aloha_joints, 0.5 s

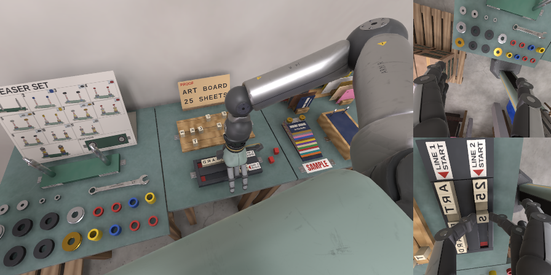R joints 90 49 -120 125 -66 -12 -8, 353 -226 864, -8 1 -100, -99 15 8, 17, tips 0 -17 144, 23 79 145, 0 17 146, -23 78 145. L joints 11 129 -4 127 -71 35 -143, 347 444 1177, 0 0 -100, 0 -100 0, 126, tips 0 76 145, 23 -74 147, 0 -74 147, -23 -74 147. Torso joints 795. Base. Head -23 56. Camera 119 -27 1509, 51 -22 -83, -39 -92 0
[0.194, 2.255, -0.075, 2.210, -1.244, 0.619, -2.495, 1.00, 0.000, 0.076, 0.145, 0.023, -0.074, 0.147, 0.000, -0.074, 0.147, -0.023, -0.074, 0.147, 1.572, 0.848, -2.090, 2.187, -1.149, -0.211, -0.145, 0.13, 0.000, -0.017, 0.144, 0.023, 0.079, 0.145, 0.000, 0.017, 0.146, -0.023, 0.078, 0.145, 0.795, 0.000, 0.000, 0.000, -0.402, 0.978]

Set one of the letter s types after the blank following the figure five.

[0.193, 2.255, -0.074, 2.210, -1.244, 0.619, -2.494, 1.00, 0.000, 0.076, 0.145, 0.023, -0.074, 0.147, 0.000, -0.074, 0.147, -0.023, -0.074, 0.147, 1.559, 0.851, -2.095, 2.177, -1.138, -0.224, -0.160, 0.02, 0.000, -0.012, 0.143, 0.023, 0.079, 0.145, 0.000, 0.011, 0.144, -0.023, 0.078, 0.145, 0.795, 0.000, 0.000, 0.000, -0.400, 0.977]
